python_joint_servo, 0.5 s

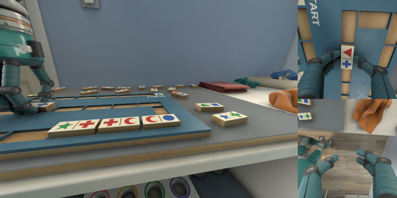R joints 126 120 -66 125 -60 107 -73, 335 -388 217, -1 0 -100, 37 -93 0, 44, tips 0 -31 146, 12 30 146, -12 30 147. L joints 122 104 -92 136 -81 78 73, 372 298 47, -2 -1 -100, 97 26 -3, 28, tips 0 22 145, 12 -23 147, -12 -23 147. Torso joints 321. Base. Head 6 17. Camera 180 9 127, 95 10 -30, 10 -99 0
right.servo_j([2.203, 2.100, -1.144, 2.181, -1.043, 1.865, -1.267])
right.gripper.move(0.044)
right.move_thumb(0.000, -0.031, 0.146)
right.move_index(0.012, 0.030, 0.146)
right.move_middle(-0.012, 0.030, 0.147)
left.servo_j([2.138, 1.807, -1.604, 2.380, -1.406, 1.356, 1.266])
left.gripper.move(0.028)
left.move_thumb(0.000, 0.022, 0.145)
left.move_index(0.012, -0.023, 0.147)
left.move_middle(-0.012, -0.023, 0.147)
torso.move(0.321)
base.move(0.000, 0.000, 0.000)
head.move(0.100, 0.301)

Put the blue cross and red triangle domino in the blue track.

right.servo_j([2.204, 2.100, -1.143, 2.180, -1.042, 1.866, -1.267])
left.servo_j([2.192, 1.800, -1.607, 2.351, -1.362, 1.394, 1.245])
left.gripper.move(0.047)
left.move_thumb(0.000, 0.034, 0.146)
left.move_index(0.012, -0.030, 0.147)
left.move_middle(-0.012, -0.030, 0.147)
head.move(0.098, 0.301)
